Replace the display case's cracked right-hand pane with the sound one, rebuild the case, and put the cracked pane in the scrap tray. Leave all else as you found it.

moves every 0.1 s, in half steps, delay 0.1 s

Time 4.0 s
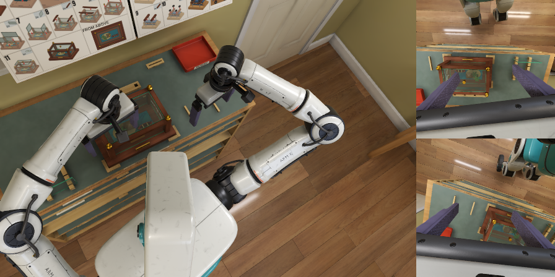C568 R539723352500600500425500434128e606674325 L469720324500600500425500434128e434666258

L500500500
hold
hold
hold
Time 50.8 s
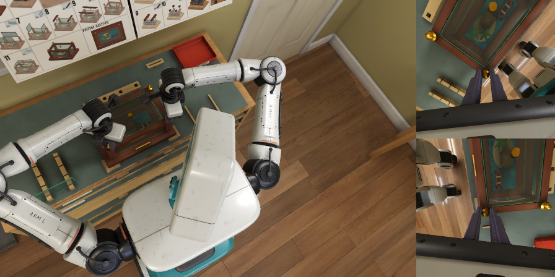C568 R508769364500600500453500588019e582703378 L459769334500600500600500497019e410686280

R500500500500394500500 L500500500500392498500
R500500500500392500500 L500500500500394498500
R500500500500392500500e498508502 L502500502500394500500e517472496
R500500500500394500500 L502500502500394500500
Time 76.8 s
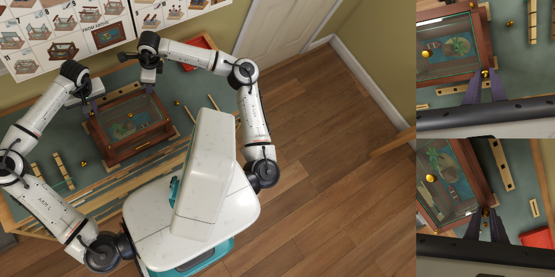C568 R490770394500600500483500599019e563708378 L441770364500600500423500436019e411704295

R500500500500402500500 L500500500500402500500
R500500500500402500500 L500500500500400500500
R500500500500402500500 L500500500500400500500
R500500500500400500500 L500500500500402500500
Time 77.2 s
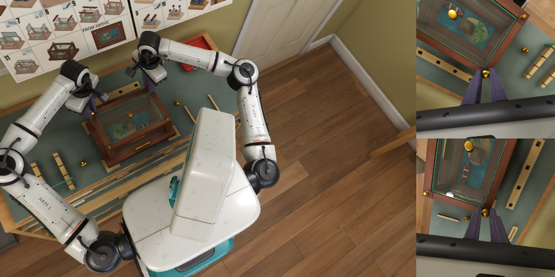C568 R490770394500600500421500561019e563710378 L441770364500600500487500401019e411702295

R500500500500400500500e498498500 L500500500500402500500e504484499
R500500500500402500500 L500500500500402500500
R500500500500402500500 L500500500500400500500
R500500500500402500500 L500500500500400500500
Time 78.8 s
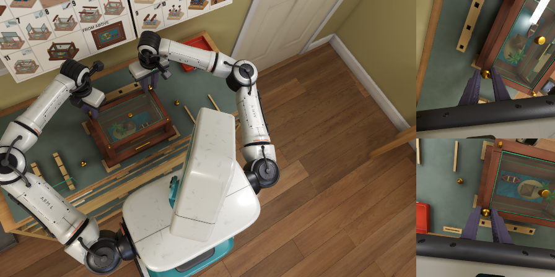C568 R490770394500600500413500451026e563711378 L441770364500600500586500449026e413698294

R498500500500598500500 L500500500500600500500
R500500500500598500500e500488498 L500500500500598500500
R500500500500598500500 L500500500500598500500
R500500500500598500500 L500498500500598500500e498504500
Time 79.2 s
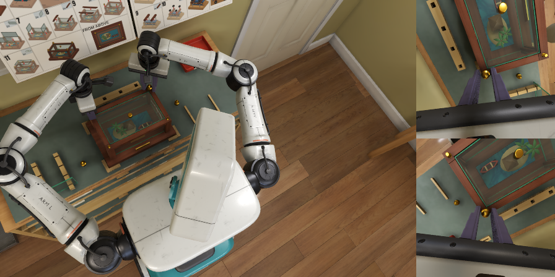C568 R490770394500600500403500524026e563709378 L441770364500600500528500404026e412702295

R500500500500600500500 L500500500500598500500
R500500500500600500500 L500500500500598500500
R500500500500598500500 L500502500500600500500
R500500500500598500500 L500500500500600500500
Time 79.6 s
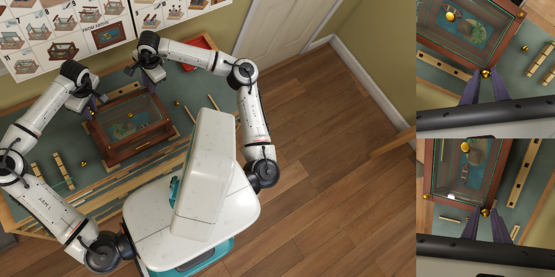C568 R490770394501600500453500588026e563708378 L441770364500600500447500415026e411704295

R500500500502598500500 L500500500500598500500e501504504
R500500500502592500500 L500500500500592500500
R500500500500558500500 L500500500500558500500
L500500500
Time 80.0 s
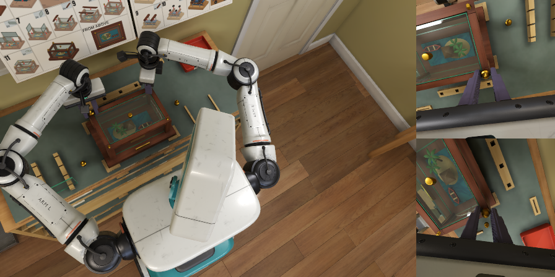C568 R490770394500600500520500598026e563707377 L441770364500600500405500468026e411706295

hold
R500500500500500500474 L500500500500500502475
L500500500
hold
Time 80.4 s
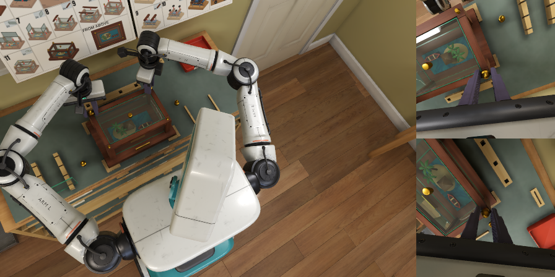C568 R490770394500600500523500597025e563707377 L441770364500600500404500472026e411705295

hold
hold
hold
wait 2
R500500500500458500500 L500500500500458500500
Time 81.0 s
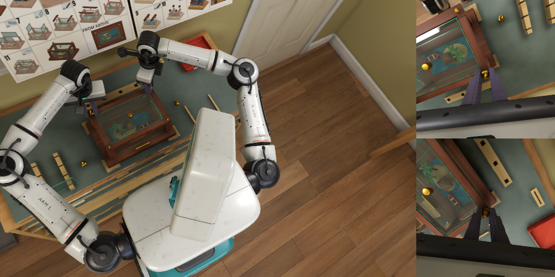C568 R490770394500600500523500597019e563707377 L441770364499600500404499471019e411705295

R500500500500416500500 L500500500500416500500
R502500500500402500500 L500500500500402500500
R500500500500402500500 L500500500500402500500e502488498
R500500500500402500500 L500500500500402500500
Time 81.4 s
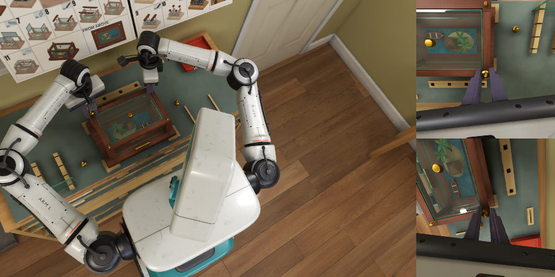C568 R490770394500600500465500594019e563708378 L441770364499600500436499423019e411704295

R500500500500402500500 L500500500500402500500
R500500500500402500500 L500500500500400500500
R500500500500400500500 L500500500500400500500e503486496
R500500502500400500500 L500500500502402500500
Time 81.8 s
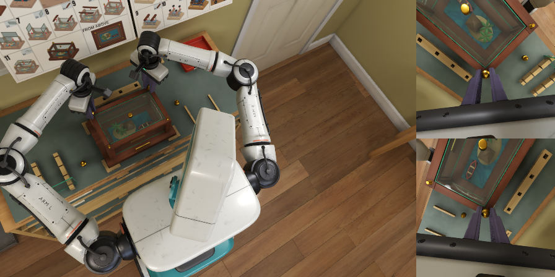C568 R490770394500600500411500546019e563710378 L441770364500600499506500400019e412701295

R500500502500402500500 L500500500502402500500
R500500500500402500500 L500500500500402500500
R500500500500402500500 L500500500500402500500
R500500500500400500500e498496500 L500500500500400500500
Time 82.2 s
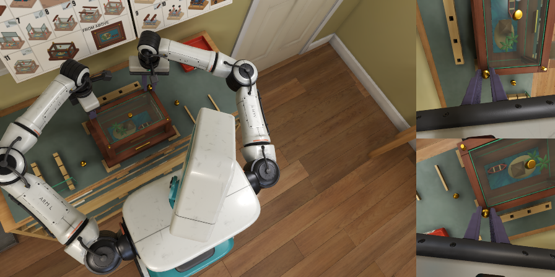C568 R490770394500600500404500473019e563711378 L441770364500600500572500430019e412700294

R498500500500408500510 L500500500500408500510
R498500500500442500507 L500500500500442500507e504486499
hold
hold
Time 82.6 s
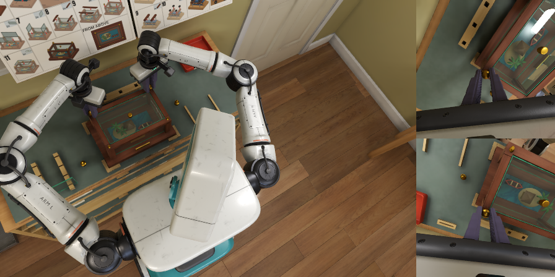C568 R490770394500600500431500427021e563711378 L441770364500600500597500477019e413697294

R500500500
hold
R502500500500506500500 L500500502500506500500
R500500500500542500500 L500500502500542500500
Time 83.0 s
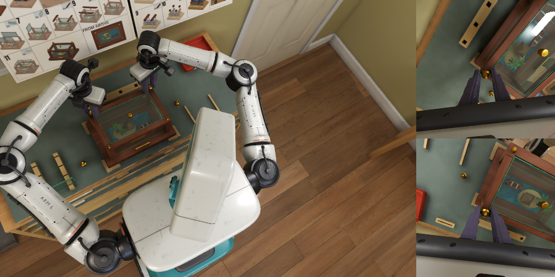C568 R490770394500600500431500428026e563711378 L441770364500600500597500476026e413697294

R500500500500580500500 L500500500500580500500
R500500500500596500500 L500500500500596500500
R500500500500598500500 L500500498500598500500
R500500500500598500500 L500500500500598500500
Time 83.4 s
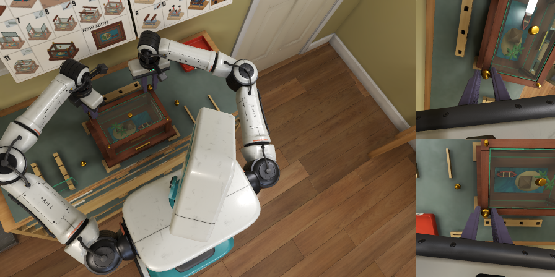C568 R490770394500600500403500478026e563710378 L441770364500600500568500427026e412700295

R500500500500598500500 L500500500500598500500
R500500500500598500500 L500500500500598500500e498506500
R500500500500598500500 L500500500500598500500
R500500500500600500500 L500500500500598500500
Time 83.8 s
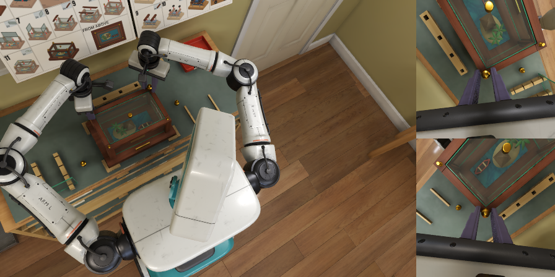C568 R490770394500600500413500550026e563709378 L441769364500600500501500400026e412702295

R500500500500600500500 L500500500500600500500
R500500500500598500500e500488498 L500500500500600500500
R500498500500598500500 L500500500500598500500
R500498500502598500500 L500500500500598500500e500502500
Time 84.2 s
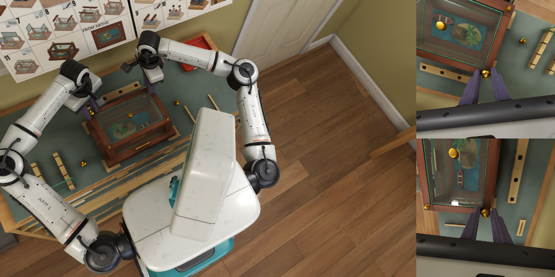C568 R490770394500600500470500595026e563707377 L441769364500600500432500427026e411705295

R500500500500592500500 L500500500500592500500
R500500500500558500500 L500500500500558500500
hold
R500500500500502500500
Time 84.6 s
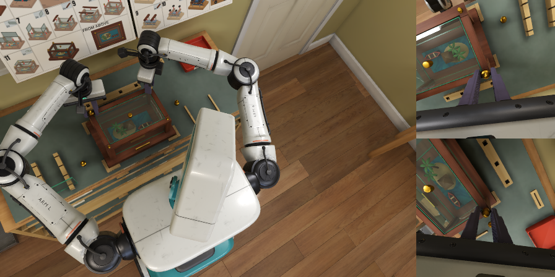C568 R490769394500600500523500597026e563707377 L441770364500600500404500471026e411705295

R500500500500500500474 L500500500500500500475
hold
hold
hold
hold
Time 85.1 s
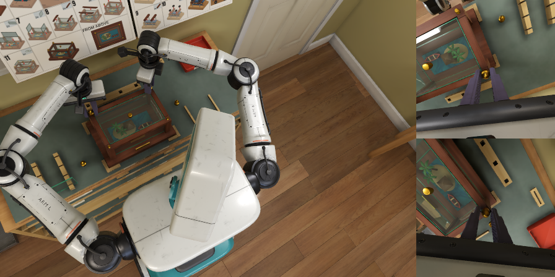C568 R490769394500600500524500597019e563707377 L441770364500600500404500472019e411705295

hold
R500500500500492500500 L500500500500492500500
R500500500500458500500 L500500500500458500500
R500500500500422500500 L500498500500422500500
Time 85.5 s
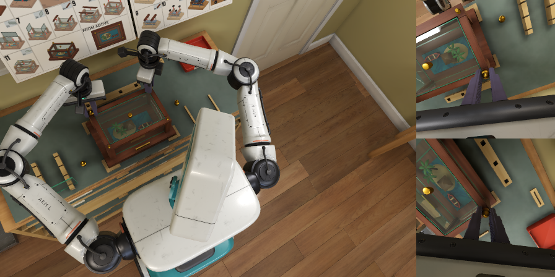C568 R490769394500600500517500599019e563707377 L441770364500600500406500465019e411705295

R500500500500406500500 L500498500500404500500
R500500500500402500500 L500500500500402500500
R500500500500400500500 L500500500500402500500e504484501
R500500500500400500500 L500500500500402500500
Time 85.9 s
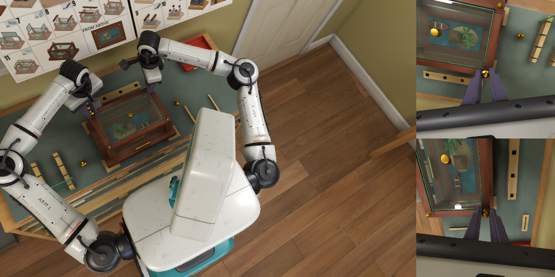C568 R490769394500600500457500590019e563708378 L441770364500600500443500418019e411704295

R500500500500402500500 L500500500500400500500
R500500500500402500500 L500500500500400500500
R500500500500402500500 L500498500500402500500
R500500500500402500500 L500498500500402500500
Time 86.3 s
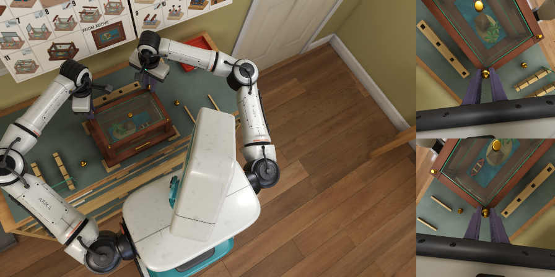C568 R490769394500600500407500537019e563710378 L441770364500600500515500401019e411702294

R500500500500400500500 L500500500500402500500e506484501
R500500500500400500500 L500500500500400500500
R500500500500402500500 L500500500500400500500
R498500500500408500510 L500500500500408500510
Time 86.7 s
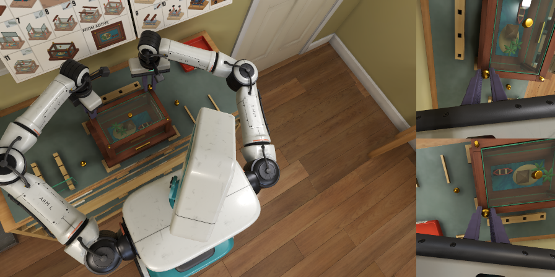C568 R490769394500600500407500464019e563711378 L441770364500600500578500438019e412699294

R498500500500442500507 L500500500500444500507
L500500500500480500500
hold
R500500500500500500500
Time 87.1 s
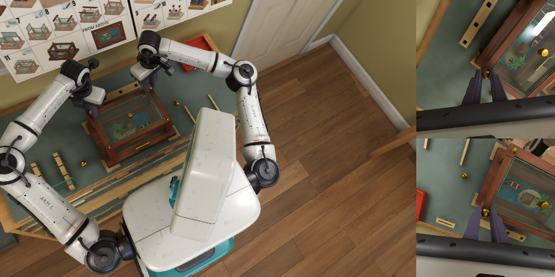C568 R490769394500600500431500427026e563711378 L441770364500600500597500477025e413698294

hold
R502500500500508500500 L500500500500508500500
R500500500500542500500 L500500500500542500500
R500500500500578500500e496490499 L500500500500578500500
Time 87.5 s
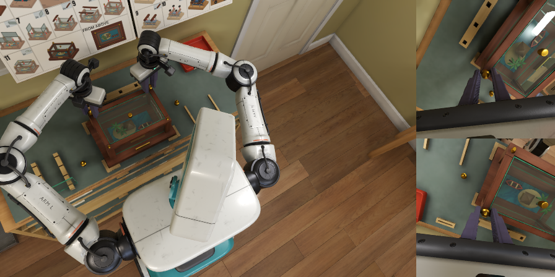C568 R490769394500600500427500432026e563711378 L441769364500600500596500471026e413698294

R500500500500596500500 L500500500500596500500
R500500502500598500500 L500500500500598500500
R500500500500598500500 L500500500500598500500e500506502
R500500500500598500500 L500500500498598500500
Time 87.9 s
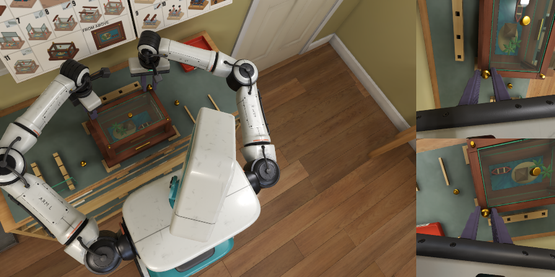C568 R490769394500600500400500496026e563710378 L441769364500600500554500416026e412701294

R500500500500598500500 L500498500500598500500
R500500500500600500500 L500500500500600500500
R500500500500600500500 L500500500500600500500
R500500500500598500500e500488498 L500502500500598500500
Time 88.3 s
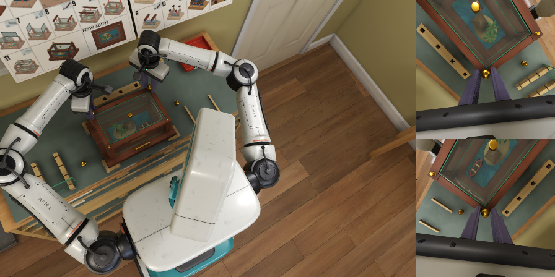C568 R490769394500600500418500558026e563709378 L441769364500600500491500400026e411703295

R500500500500598500500 L500500500500598500500
R500500500500598500500 L500500500500598500500e500500500
R500500500500598500500 L500500500500598500500
R500500500500592500500 L500500500500592500500
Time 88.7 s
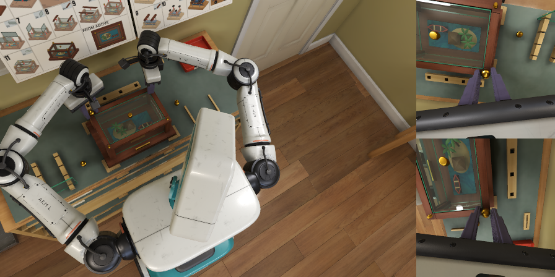C568 R490769394500600500479500598026e563707378 L441769364500600500426500433026e411704295

R500500500500558500500 L500500500500558500500
hold
hold
R500500500500500500474 L500500500500500502475
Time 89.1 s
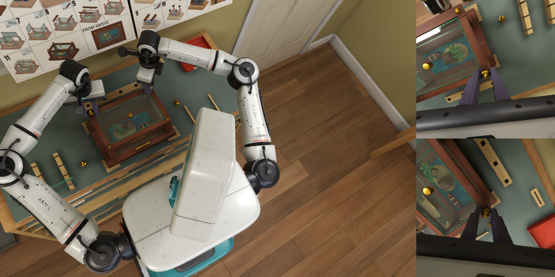C568 R490769394500600500523500597026e563707377 L441769364500600500404500471026e411705295

hold
L500500500500500500500
hold
hold
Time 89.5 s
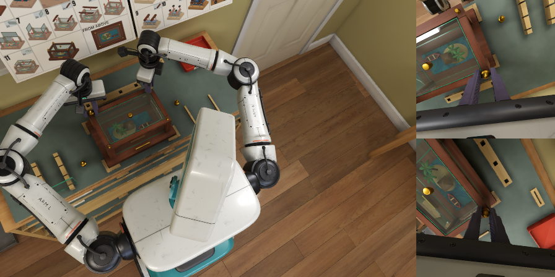C568 R490769394500600500523500597019e563707377 L441769364500600500404500471019e411705295

hold
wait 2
R500500500500458500500 L500500500500458500500
R500500500500416500500 L500500500500416500500
R500500500500402500500 L500500500500402500500
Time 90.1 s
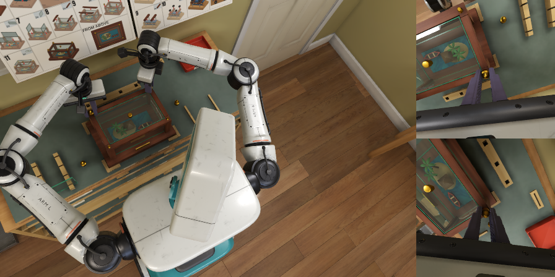C568 R490769394500600500511500599019e563707377 L441769364500600500409500460019e411705295

R500500500500402500500 L500500500500402500500
R500500500500402500500 L500500500500402500500e502488498
R500500500500402500500 L500500500500402500500
R500500500500402500500 L500500500500402500500
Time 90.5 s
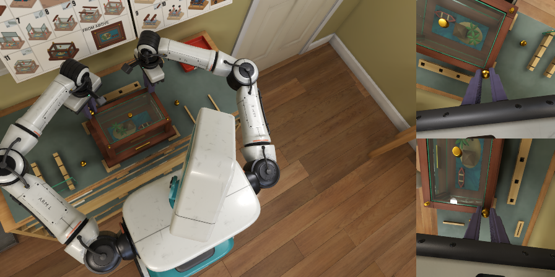C568 R490769394500600500441500581019e563709378 L441769364500600500460500408019e411703295

R500500500500402500500 L500500500500402500500
R500500500500400500500 L500500500500400500500e503486496
R500500500500400500500 L500500500500400500500
R500500500500402500500 L500500500500402500500
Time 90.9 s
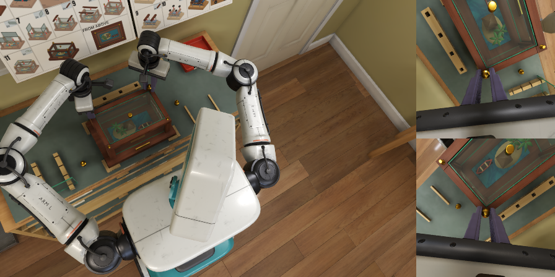C568 R490769394500600500400500510019e563710378 L441769364500600500542500409019e412700295

R500500500500402500500 L500500500500402500500
R498500500500400500500 L500500500500402500500
R498500500500408500510 L500500500500408500510
R498500500500444500507 L500500500500442500507e504486499
